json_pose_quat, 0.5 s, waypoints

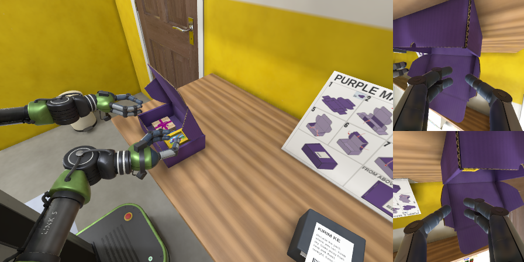R 412 -96 956, 92 27 -26, -28 96 0, 23, tips 0 -23 145, 12 17 146, -12 17 146. L 415 135 948, 82 -51 -27, 53 85 0, 22, tips 0 21 145, 12 -20 147, -12 -17 146. Base. Camera 247 -448 1371, 42 56 -71, 78 -63 -3
{"right": {"position": [0.412, -0.096, 0.956], "rotation": [0.600, -0.113, 0.787, 0.087], "gripper": 0.023, "thumb": [0.000, -0.023, 0.145], "index": [0.012, 0.017, 0.146], "middle": [-0.012, 0.017, 0.146]}, "left": {"position": [0.415, 0.135, 0.948], "rotation": [0.580, 0.217, 0.768, -0.165], "gripper": 0.022, "thumb": [0.000, 0.021, 0.145], "index": [0.012, -0.020, 0.147], "middle": [-0.012, -0.017, 0.146]}, "base": [0.000, 0.000, 0.000]}

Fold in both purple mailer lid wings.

{"right": {"position": [0.393, -0.100, 0.961], "rotation": [0.600, -0.113, 0.787, 0.088], "gripper": 0.030, "thumb": [0.000, -0.024, 0.145], "index": [0.012, 0.023, 0.146], "middle": [-0.012, 0.022, 0.146]}, "left": {"position": [0.396, 0.142, 0.952], "gripper": 0.030, "thumb": [0.000, 0.025, 0.145], "index": [0.012, -0.023, 0.146], "middle": [-0.012, -0.023, 0.146]}}
